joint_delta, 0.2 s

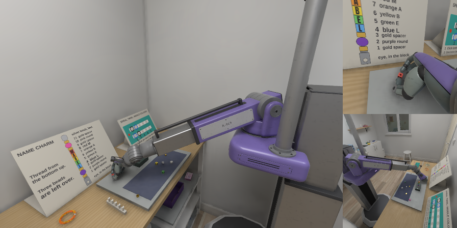R joints -38 71 165 -42 -41 104, 679 409 816, 24 39 -89, 85 -53 0, 6, tips 18 30 104, 18 65 105, 7 37 87, -9 31 78, -18 32 70. Torso joints 701. Camera 37 866 1398, 49 -82 -30, -86 -51 0

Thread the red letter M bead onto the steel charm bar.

R500499501499501501498t500502500i500498500m500500500r500500499l501501500
